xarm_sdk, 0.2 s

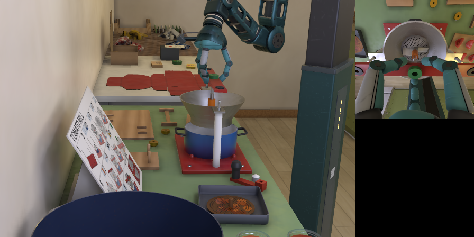R 162 301 1016, -1 0 -100, 11 -99 0, 42, tips 0 -27 151, 23 13 151, -30 17 153. Base. Camera -557 1666 1356, 50 -82 -30, -85 -53 2
arm.set_servo_cartesian([161.7, 301.3, 1016.3, 179.8, 0.8, 6.5])
arm.set_gripper_position(242)
arm.move_thumb(0.0, -27.4, 151.1)
arm.move_index(22.7, 13.1, 150.9)
arm.move_middle(-29.9, 17.2, 153.1)
base.move(0.0, 0.0, 0.0)

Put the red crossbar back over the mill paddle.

arm.set_servo_cartesian([162.2, 301.4, 1008.7, 179.8, 1.1, 6.6])
arm.set_gripper_position(159)
arm.move_thumb(0.0, -23.1, 149.7)
arm.move_index(15.7, 9.5, 148.5)
arm.move_middle(-16.1, 9.4, 147.7)
